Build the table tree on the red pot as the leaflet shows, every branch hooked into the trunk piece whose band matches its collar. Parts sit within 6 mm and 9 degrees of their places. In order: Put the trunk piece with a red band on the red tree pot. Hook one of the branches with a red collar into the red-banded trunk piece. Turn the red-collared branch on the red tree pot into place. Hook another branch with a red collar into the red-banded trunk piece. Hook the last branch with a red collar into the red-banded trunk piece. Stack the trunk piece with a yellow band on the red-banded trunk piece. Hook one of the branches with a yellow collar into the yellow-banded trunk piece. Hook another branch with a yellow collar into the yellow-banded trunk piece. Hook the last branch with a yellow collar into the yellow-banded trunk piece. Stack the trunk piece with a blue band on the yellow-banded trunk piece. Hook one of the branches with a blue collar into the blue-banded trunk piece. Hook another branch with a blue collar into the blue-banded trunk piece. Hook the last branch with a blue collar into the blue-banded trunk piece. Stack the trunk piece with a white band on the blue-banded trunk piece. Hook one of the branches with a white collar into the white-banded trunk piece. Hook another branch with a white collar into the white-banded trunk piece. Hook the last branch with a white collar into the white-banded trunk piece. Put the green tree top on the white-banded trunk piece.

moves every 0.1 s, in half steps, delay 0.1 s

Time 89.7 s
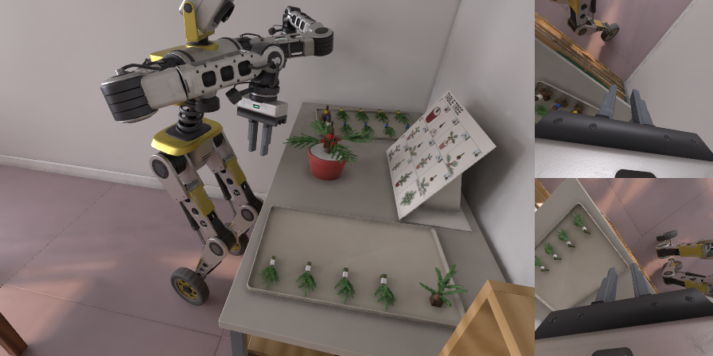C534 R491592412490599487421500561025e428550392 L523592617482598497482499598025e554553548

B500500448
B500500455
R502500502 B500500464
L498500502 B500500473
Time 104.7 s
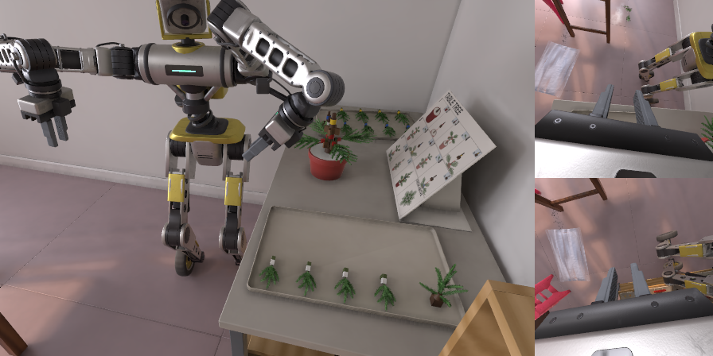C534 R364592428484599504524500597025e321550474 L487584398437574524536500593036e478523438

L502500500 B500500462
B500500471
B500500480
R502500500 L502500502 B500500489
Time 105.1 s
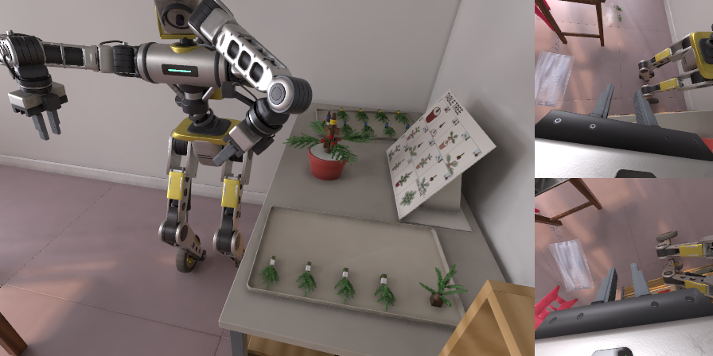C534 R357592435484599505532500595025e318550484 L477584394439574529544500590036e471523435

R502500498
hold
hold
hold
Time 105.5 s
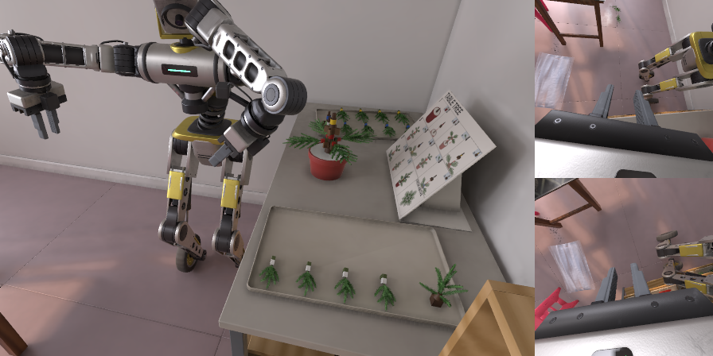C534 R356592436484599506533500594025e317550486 L476584394440574530545500590036e470523435

hold
B494500500
B484500500
B472500500
B461500500
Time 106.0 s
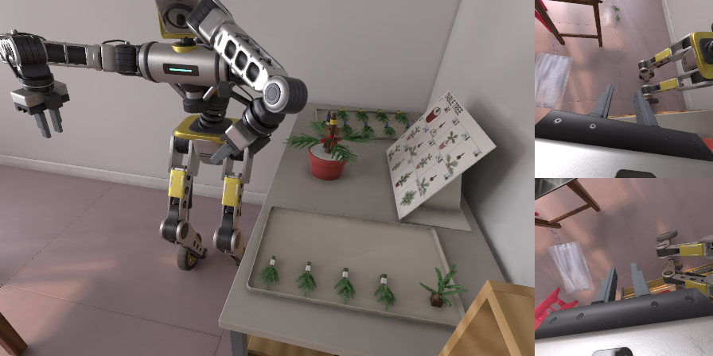C534 R357593441484599506533500594025e319550492 L477584400440574530545500590036e471523441

B452500500
B444500500
B439500501
B435500501
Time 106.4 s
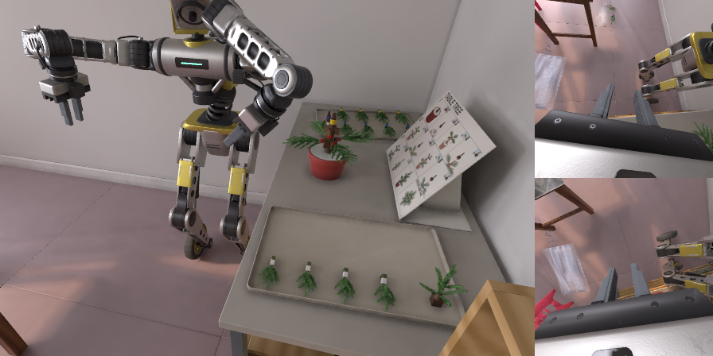C534 R363592464484599506533500594025e324550514 L482584423440574530544500590036e476523463

B434500500
B435500500
B438500500
B442500500
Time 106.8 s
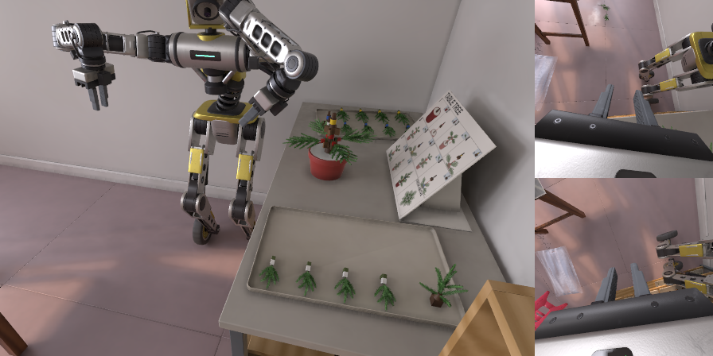C534 R369592492484599506533500594025e330550542 L489584450439574530544500590036e483523491

B449500500
B457500501
B467500501
B478500500
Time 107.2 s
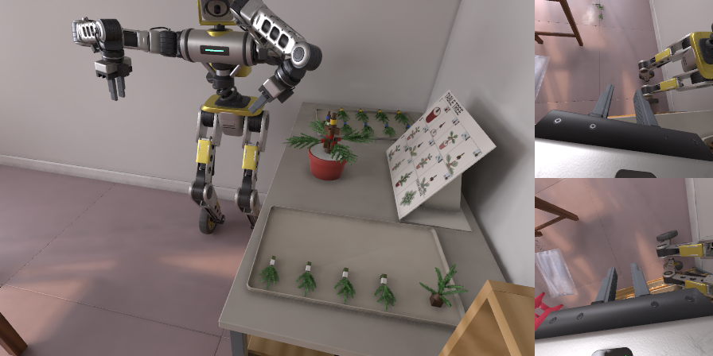C534 R374592511484599505533500595025e334550561 L493584469439574529544500590036e487523510

B490500500
hold
hold
hold
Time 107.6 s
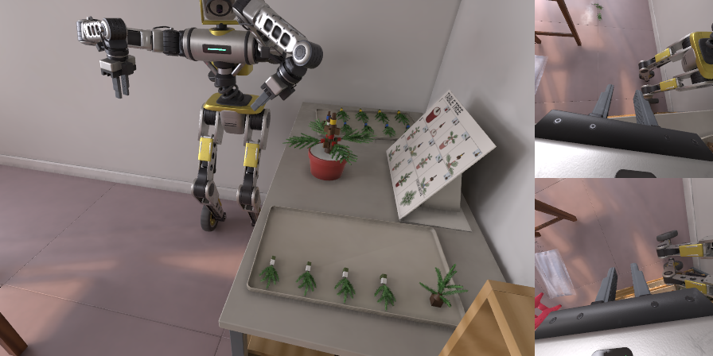C534 R374592513484599506533500594025e335550563 L494584471439574530544500590036e488523512

hold
hold
hold
B500500503
B500500514
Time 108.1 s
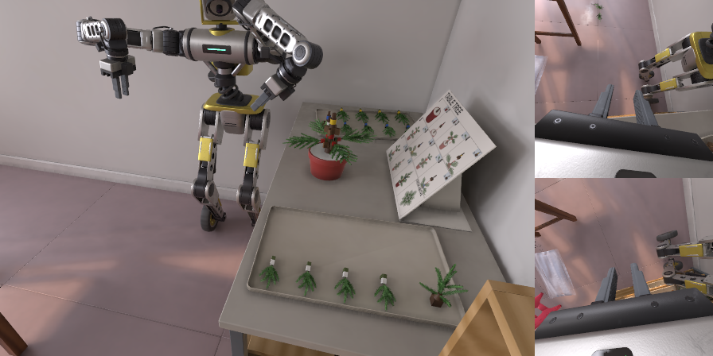C534 R374592513484599506532500595025e335550563 L494584472439574529544500590036e488523512

B500500531
B500500546
R504500498 L504500501 B500500551
R502500498 B500500545
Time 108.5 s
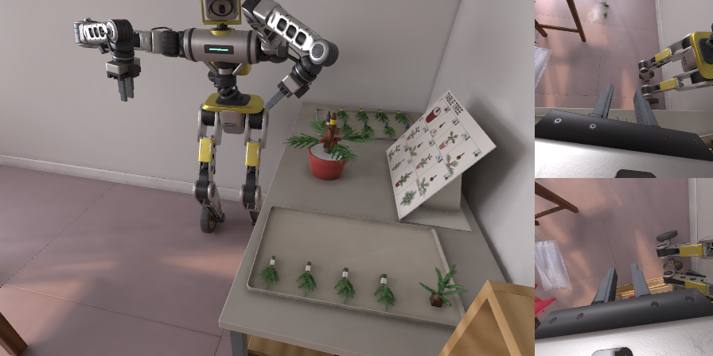C534 R385592503484599504521500598025e340549548 L509584477436574522533500594036e498523517

B500500529
L498500498
R496500502 L496500499
hold
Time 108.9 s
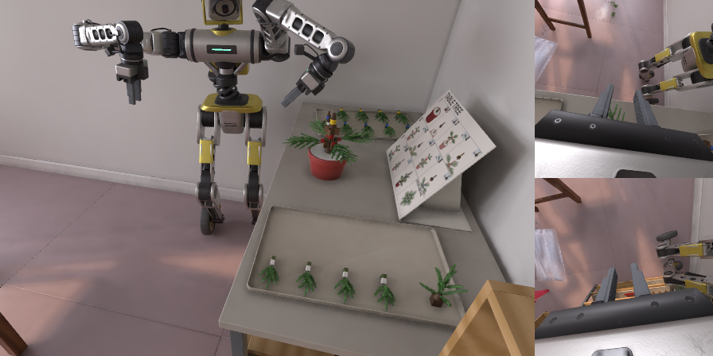C534 R390592500483599503516500599025e343550542 L515584480435574519528500596036e502523519

hold
hold
hold
L510504517
L521510538498502500500
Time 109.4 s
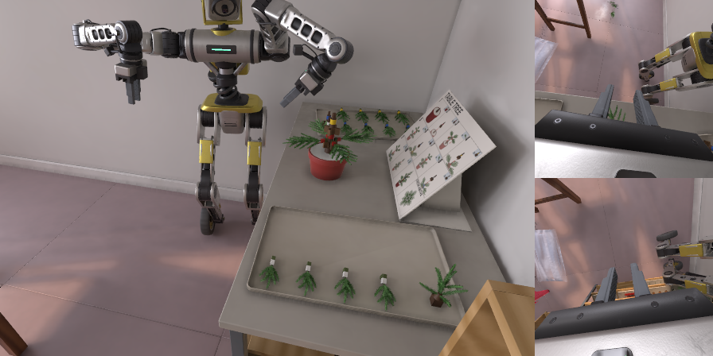C534 R389592500484599503516500599025e342550542 L515584480435574519528500596036e501523519

L536518562496508499500
L549526583495514495500e501484510
L556530596491522493500e505482511
L561530603489528491489e508482513
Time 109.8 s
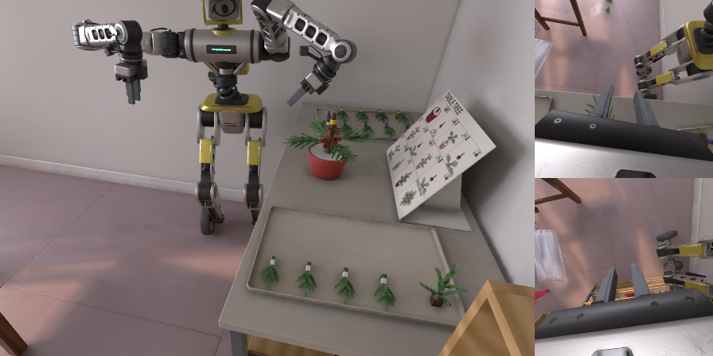C534 R389592500484599503516500599025e342549542 L523589494438576521535503594036e502520521

L564532605489532489500e511484511
L564532605489534489500e515484510
L564532605489536491500e521486509
L564532605491538491500e527488509
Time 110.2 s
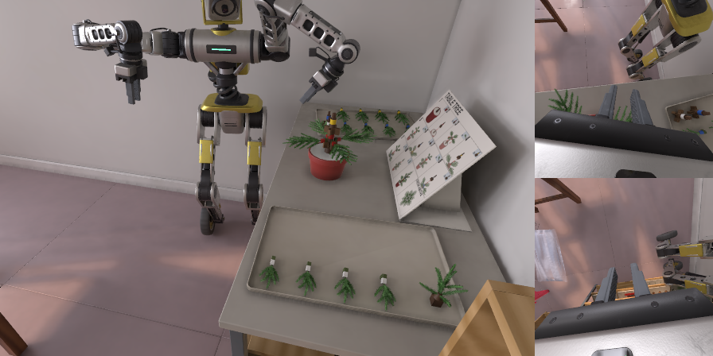C534 R389592500484599503516500599025e342550542 L537595517449582526556508582025e506516523

L564532605491538491500e533488508
L564532605491536493500e537492503
L564532605493536493500e535510492
L566534605495538493500e537516489
